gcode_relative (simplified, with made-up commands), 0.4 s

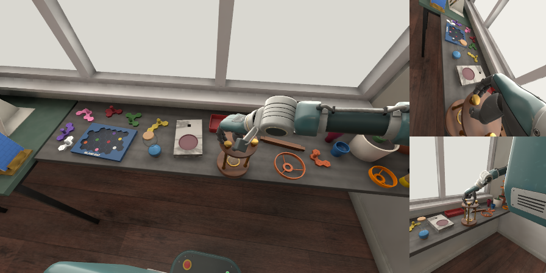R 465 -9 196, 0 0 -100, 58 81 0, 30, tips 15 24 124, 23 69 126, 6 69 126, -10 40 66, -21 39 59. Base. Camera 127 10 673, 59 11 -80, 18 -98 0

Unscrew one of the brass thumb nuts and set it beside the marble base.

G91 G1 X-1.1 Y-0.4 Z-0.3 A0.0 B0.5 C-37.3 S30.5
